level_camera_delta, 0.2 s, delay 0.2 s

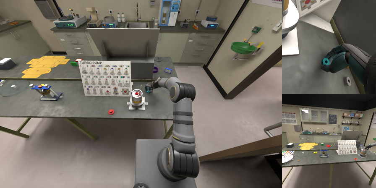R 69 676 604, -1 100 1, -62 -1 79, 21, tips 13 21 104, 18 54 105, 4 54 105. Base. Head 0 50. Camera 688, 0 77 64, 100 0 0

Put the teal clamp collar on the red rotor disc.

R499475500500500500485t500505499i500498500m500499500 B500500500
